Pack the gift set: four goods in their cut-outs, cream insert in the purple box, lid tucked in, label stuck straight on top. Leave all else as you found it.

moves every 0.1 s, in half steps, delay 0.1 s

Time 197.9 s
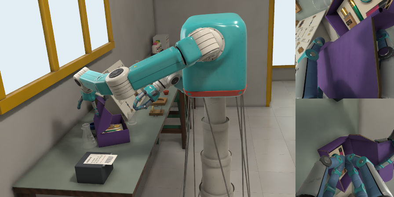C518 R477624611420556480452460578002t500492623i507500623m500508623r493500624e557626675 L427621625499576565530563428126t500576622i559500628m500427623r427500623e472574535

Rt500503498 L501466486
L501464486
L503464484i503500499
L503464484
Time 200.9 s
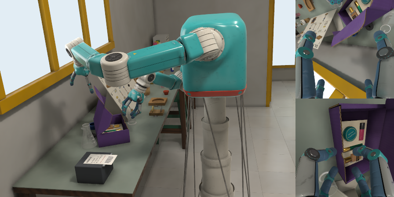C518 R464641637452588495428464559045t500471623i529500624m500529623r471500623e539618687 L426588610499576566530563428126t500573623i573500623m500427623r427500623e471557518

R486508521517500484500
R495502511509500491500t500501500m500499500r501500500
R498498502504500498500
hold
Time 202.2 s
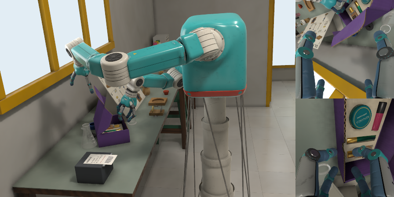C518 R457649645463593508423465554043t500472623i528500623m500528623r472500623e532614687 L426588610499576566530563428126t500573623i573500623m500427623r427500623e471557518

R498520500
R498514500
R500508500
hold
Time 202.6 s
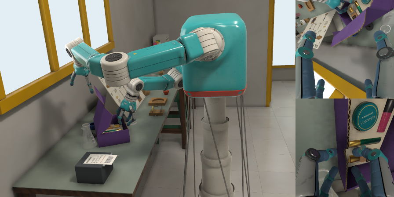C518 R456654645463593508423465554043t500472623i528500623m500528623r472500623e532615686 L426588610499576566530563428126t500573623i573500623m500427623r427500623e471557518

hold
Rt500503500i496500500m500496500r504500500
Rt500504500r505500500
R500498500t500504500i495500500m500495500r505500500
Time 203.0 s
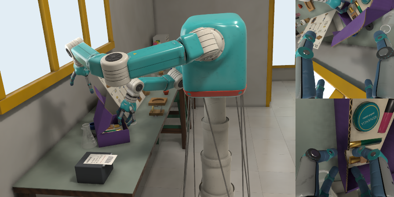C518 R456654645463593508423465554040t500474623i526500623m500526623r474500623e532615686 L426588610499576566530563428126t500573623i573500623m500427623r427500623e471557518

Rt500504500i495500500m500495500r505500500
Rt500504500i495500500m500495500r505500500
Rt500504500i495500500m500495500r505500500
Rt500504500i495500500m500495500r505500500
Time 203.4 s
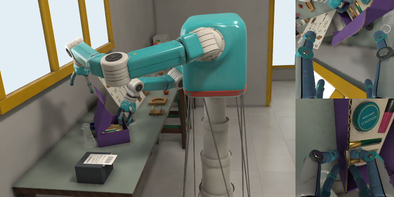C518 R456655645463593508423465554029t500479623i521500623m500521623r479500623e532615686 L426588610499576566530563428126t500573623i573500623m500427623r427500623e471557518

Rt500504500i495500500m500495500r505500500
Rt500504500i495500500m500495500r506500500
Rt500504500i495500500m500495500r506500500
Rt500504501i495500500m500495500r506500500
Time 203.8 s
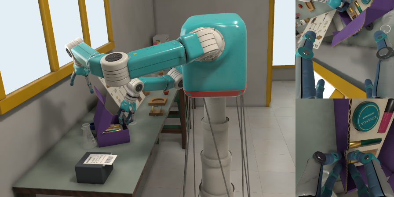C518 R456655645463593508423465554019t500483623i515500623m500516623r485500624e532615686 L426588610499576566530563428126t500573623i573500623m500427623r427500623e471557518

Rt500503500i495500500m500495500r501500499
Rt500499500i495500500m500495500
Ri494500500m500494500
Ri494500500m500494500
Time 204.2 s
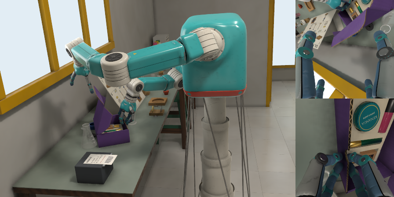C518 R456655645463593508423465554012t500485623i510500624m500510624r486500623e532615686 L426588610499576566530563428126t500573623i573500623m500427623r427500623e471557518

Ri494500500m500494500
Rt500504499i495500497m500494497r505500498
Rt500510496i487500491m500487491r513500494
Rt500512494i483500488m500483488r516500491
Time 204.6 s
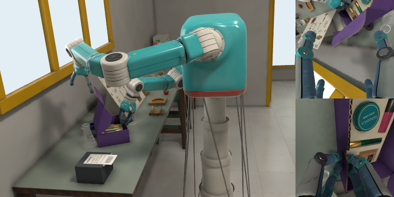C518 R456655645463593508423465554008t500486623i507500624m500507624r487500623e532615686 L426588610499576566530563428126t500573623i573500623m500427623r427500623e471557518

Rt500509495i484500489r516500491
Ri484500489m500483489r516500491
Ri483500489m500483488
Rm500482488r517500491
Ri482500488r517500490
Rt500508495m500482487r518501489
R502494500i482501487r518501489
Ri481501487r518501489
R502494498m500481487r519501489
Rt500509495i480501486r519501488
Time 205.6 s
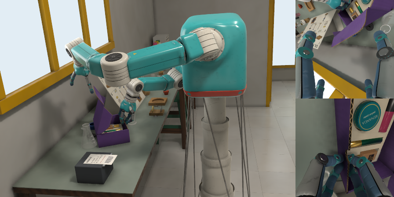C518 R456655645463593508423465554005t500489621i506500623m500507623r488500622e532615686 L426588610499576566530563428126t500573623i573500623m500427623r427500623e471557518

Ri480501486m500480486r520501488
Ri479501485r520501487
Ri479501485r521501487e488490517
Rt500510495i478501484m499479485r521501487e471474537
